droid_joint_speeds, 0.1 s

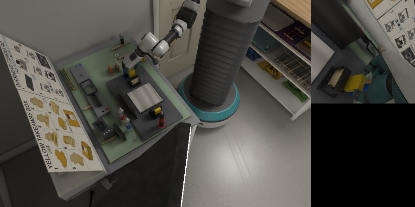R joints 33 7 65 -23 -71 26, 584 -377 928, -13 -21 -97, 86 -51 0, 18, tips 15 24 124, 15 68 125, 7 45 62, -10 42 56, -22 42 51. Torso joints 448. Base. Camera 1268 145 1948, -46 -25 -85, -46 89 -1

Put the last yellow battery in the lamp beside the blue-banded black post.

[0.01, -0.01, -0.16, -0.03, 0.14, 0.07, 0.98, 0.000, 0.000, 0.000, 0.000, 0.000, 0.000, 0.000, 0.000, 0.000, 0.000, 0.000, 0.000, 0.000, 0.000, 0.000, 0.000, 0.000, 0.000, 0.00]
